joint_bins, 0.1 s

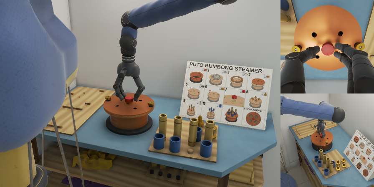R joints 80 51 -108 118 -70 -18 82, 586 -281 149, 0 -1 -100, 29 96 -1, 44, tips 0 -34 176, 15 33 178, -15 33 178. Torso joints 908. Base. Camera -616 -450 696, 91 9 -40, 10 -100 0

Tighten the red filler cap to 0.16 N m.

130 127 125 128 130 129 92 75 128 128 128 128 128 128 128 128 128 128 128 128 128
